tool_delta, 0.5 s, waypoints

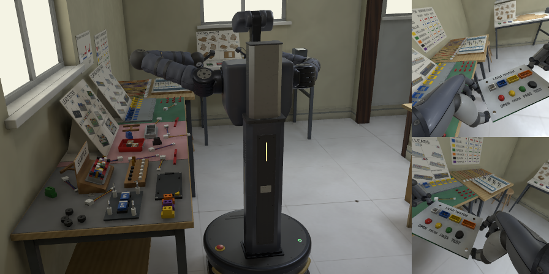R 127 504 2252, -35 91 -22, -51 1 86, 30, tips 15 16 124, 15 78 125, 6 43 74, -10 40 66, -22 39 60. L -25 503 2164, 37 91 20, 49 -1 -87, 30, tips 15 -16 124, 15 -78 125, 7 -43 74, -10 -40 66, -21 -39 59. Base. Camera 659, -1 35 94, 100 4 0

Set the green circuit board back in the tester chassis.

R504499500500501500499t505501500i502500500m500499499r500500500l500500500 L503501500500501500501t506500500i501500500m500500500r500500500l500500500 B500500482
